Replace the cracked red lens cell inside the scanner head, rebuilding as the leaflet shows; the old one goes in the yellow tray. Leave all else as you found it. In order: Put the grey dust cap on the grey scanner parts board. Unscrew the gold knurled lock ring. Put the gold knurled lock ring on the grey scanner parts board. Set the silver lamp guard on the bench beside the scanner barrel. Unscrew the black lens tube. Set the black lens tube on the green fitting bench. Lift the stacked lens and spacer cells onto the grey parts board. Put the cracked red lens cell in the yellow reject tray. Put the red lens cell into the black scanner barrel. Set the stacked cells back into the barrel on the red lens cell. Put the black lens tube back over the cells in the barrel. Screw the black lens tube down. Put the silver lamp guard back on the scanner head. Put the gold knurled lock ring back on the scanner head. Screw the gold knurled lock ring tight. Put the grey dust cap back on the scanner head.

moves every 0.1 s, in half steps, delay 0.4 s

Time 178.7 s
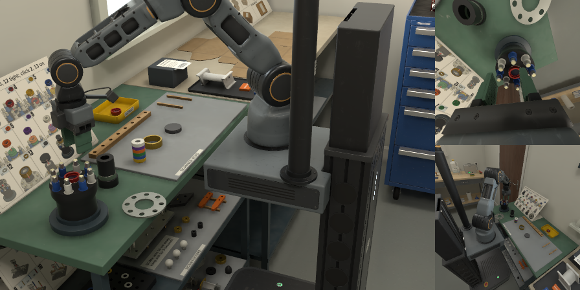C528 R411655546499600500570501429044e485573572

R537518589
R537524589502502500500
R537530587
R537538585
R536544581500502500500
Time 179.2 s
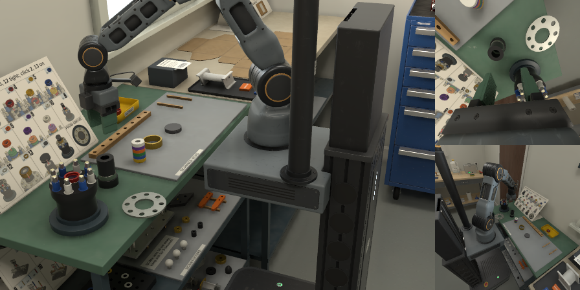C528 R422657571499600499570500428049e495565583

R529556568
R522566553
R512566530
R506556511
R502534502
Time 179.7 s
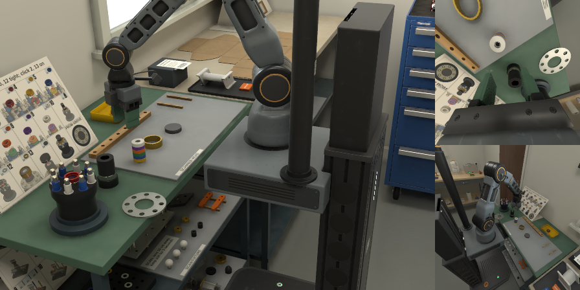C528 R432666595499600500569500427049e498563590

hold
hold
hold
R500510500
R500522500
